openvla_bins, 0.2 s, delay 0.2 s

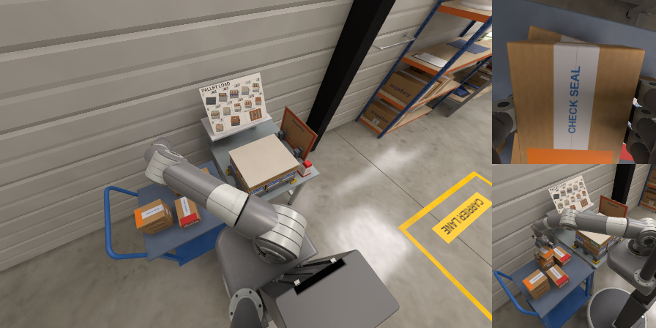R -438 68 1084, 0 56 83, 80 -49 34, 109, tips 0 -69 177, 30 63 179, 0 63 178, -30 63 178. Base. Camera 1079, 0 -57 -82

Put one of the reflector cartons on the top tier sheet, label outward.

128 124 122 128 128 128 157 128 128 128 128 128 128 128 128 128 128 128 128 128 128 128
